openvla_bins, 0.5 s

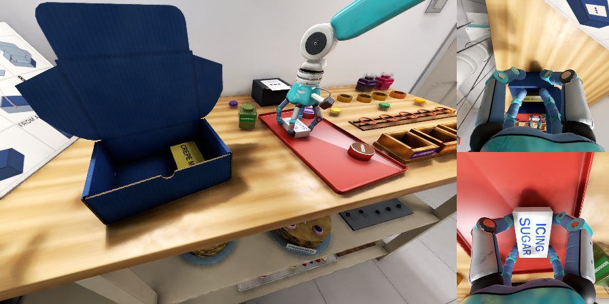R 203 -82 509, -1 77 63, -85 -34 41, 70, tips 0 -41 123, 41 0 123, 0 42 123, -41 0 123. L -341 -19 204, 20 70 68, -93 -9 36, 36, tips 0 25 123, 24 0 123, 0 -25 123, -24 0 123. Base. Head -23 39. Camera 276, 0 -78 -63

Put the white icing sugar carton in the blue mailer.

121 84 86 128 127 128 112 128 128 128 128 128 128 128 128 128 128 128 128 128 128 128 128 128 128 74 128 128 128 128 128 128 128 128 128 128 128 128 128 128 128 128 128
